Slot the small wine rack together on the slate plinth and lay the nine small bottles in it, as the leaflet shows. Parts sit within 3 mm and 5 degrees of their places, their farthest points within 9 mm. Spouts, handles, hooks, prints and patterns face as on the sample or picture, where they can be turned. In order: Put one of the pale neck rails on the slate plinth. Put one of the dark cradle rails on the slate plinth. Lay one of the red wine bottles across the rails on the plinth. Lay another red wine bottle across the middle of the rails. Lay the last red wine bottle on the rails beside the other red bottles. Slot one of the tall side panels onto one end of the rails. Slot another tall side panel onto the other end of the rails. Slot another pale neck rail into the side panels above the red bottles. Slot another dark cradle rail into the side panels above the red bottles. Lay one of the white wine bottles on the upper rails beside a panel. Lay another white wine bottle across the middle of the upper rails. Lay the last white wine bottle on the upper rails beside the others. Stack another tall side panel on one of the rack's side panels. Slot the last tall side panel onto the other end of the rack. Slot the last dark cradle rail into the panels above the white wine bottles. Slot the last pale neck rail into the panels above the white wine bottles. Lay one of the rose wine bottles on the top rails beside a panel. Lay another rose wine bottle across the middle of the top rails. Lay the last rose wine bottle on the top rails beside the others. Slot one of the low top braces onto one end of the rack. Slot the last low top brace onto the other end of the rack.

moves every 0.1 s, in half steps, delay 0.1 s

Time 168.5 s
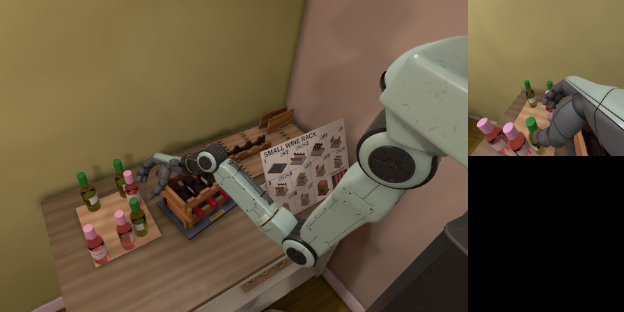C544 R437697414443574465448500585060t519517649i530595650m508596650r487549580e554685361

R500548500e504540498
R500542500e501538498
R500536500e500538500
R500534500e500540500
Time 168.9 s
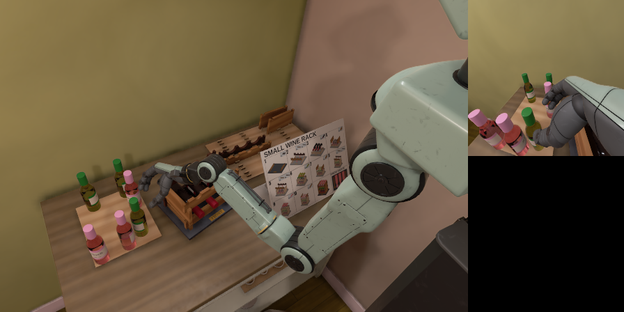C544 R437707414443574465448500585060t519517649i530595650m508596650r487549580e554694360

R500530500e499540502
R500518500e496532502
hold
hold
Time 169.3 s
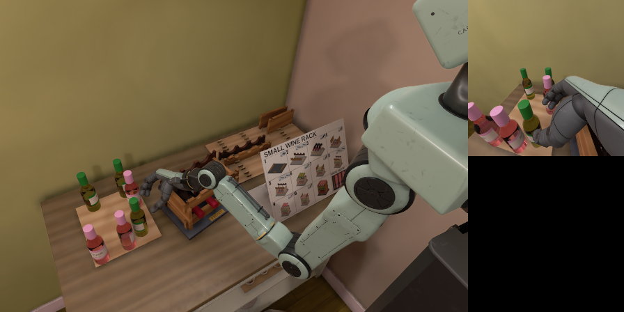C544 R437713414443574465448500585060t519517649i530595650m508596650r487549580e554702361

hold
hold
hold
hold
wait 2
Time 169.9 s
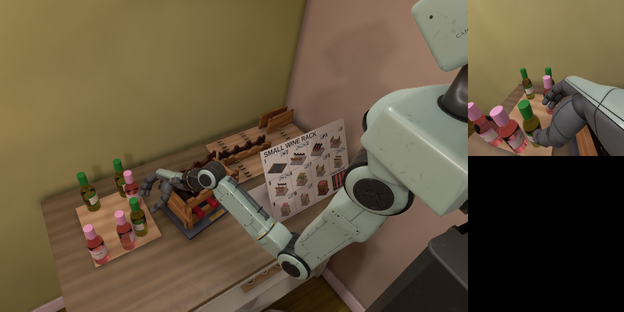C544 R437713414443574465448500585060t519517649i530595650m508596650r487549580e554702361

R492512494
R482526488500502500500
R477532484
R474532485
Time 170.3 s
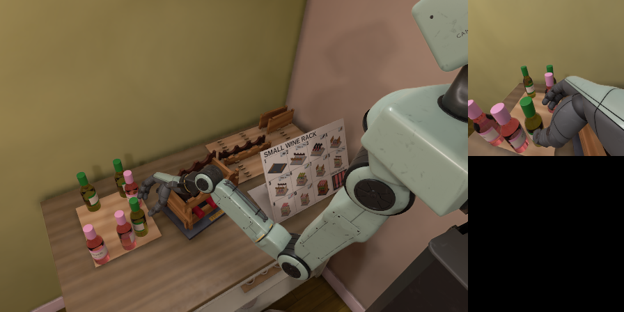C544 R435717412443574465449500586060t519517649i530595650m508596650r487549580e554702360

R474532485
R476534486
R479528485
R483520489
